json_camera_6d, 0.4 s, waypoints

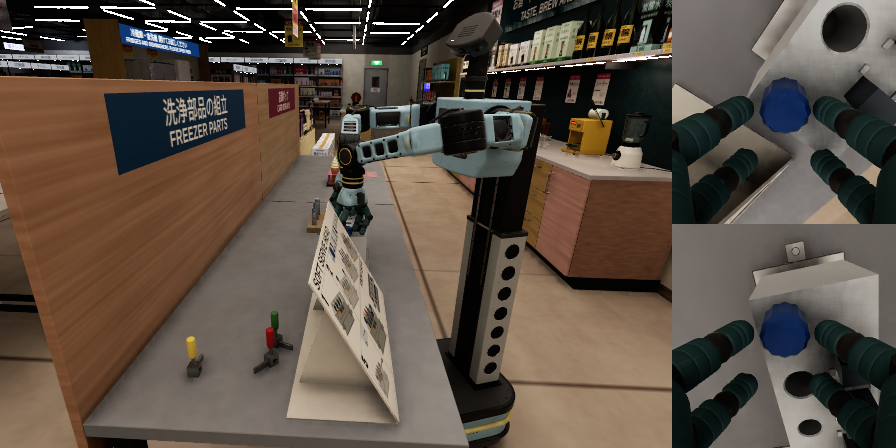R 38 -49 1290, -2 94 34, 97 10 -22, 34, tips 19 -25 131, 19 25 131, -19 24 131, -19 -25 131. L 45 19 1109, -1 94 35, 83 -18 52, 33, tips 19 24 131, 19 -25 131, -19 -25 131, -19 25 131. Base. Camera 1375, 2 -94 -34
{"right": {"position": [0.038, -0.049, 1.290], "rotation": [0.239, -0.326, 0.915, 0.971, 0.099, -0.218], "gripper": 0.034, "thumb": [0.019, -0.025, 0.131], "index": [0.019, 0.025, 0.131], "middle": [-0.019, 0.024, 0.131], "ring": [-0.019, -0.025, 0.131]}, "left": {"position": [0.045, 0.019, 1.109], "rotation": [-0.552, -0.297, 0.779, 0.833, -0.181, 0.522], "gripper": 0.033, "thumb": [0.019, 0.024, 0.131], "index": [0.019, -0.025, 0.131], "middle": [-0.019, -0.025, 0.131], "ring": [-0.019, 0.025, 0.131]}, "base": [0.000, 0.000, 0.000]}

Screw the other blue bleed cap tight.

{"right": {"position": [0.038, -0.049, 1.292], "rotation": [0.261, -0.325, 0.909, 0.965, 0.105, -0.239], "gripper": 0.020, "thumb": [0.019, -0.018, 0.131], "index": [0.019, 0.019, 0.131], "middle": [-0.019, 0.018, 0.131], "ring": [-0.019, -0.017, 0.131]}, "left": {"position": [0.045, 0.019, 1.110], "rotation": [-0.534, -0.298, 0.791, 0.845, -0.168, 0.507], "gripper": 0.020, "thumb": [0.019, 0.015, 0.131], "index": [0.019, -0.021, 0.131], "middle": [-0.019, -0.017, 0.131], "ring": [-0.019, 0.018, 0.131]}, "base": [0.000, 0.000, 0.000]}
